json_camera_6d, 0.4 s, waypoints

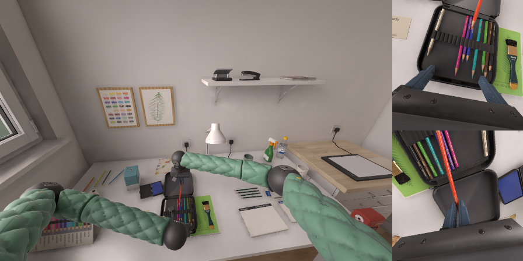R -94 332 886, 0 84 54, -100 0 1, 7. L -89 488 685, -6 51 86, 99 -5 10, 104. Base. Camera 789, 0 -90 -43
{"right": {"position": [-0.094, 0.332, 0.886], "rotation": [-0.005, 0.535, -0.845, -1.000, 0.000, 0.006], "gripper": 0.007}, "left": {"position": [-0.089, 0.488, 0.685], "rotation": [-0.094, -0.858, 0.504, 0.993, -0.048, 0.104], "gripper": 0.104}, "base": [0.000, 0.000, 0.000]}

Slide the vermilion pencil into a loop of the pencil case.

{"right": {"position": [-0.155, 0.348, 0.912], "rotation": [0.109, 0.547, -0.830, -0.994, 0.049, -0.098], "gripper": 0.000}, "left": {"position": [-0.089, 0.488, 0.685], "rotation": [-0.093, -0.858, 0.505, 0.993, -0.046, 0.104], "gripper": 0.104}, "base": [0.000, 0.000, 0.000]}
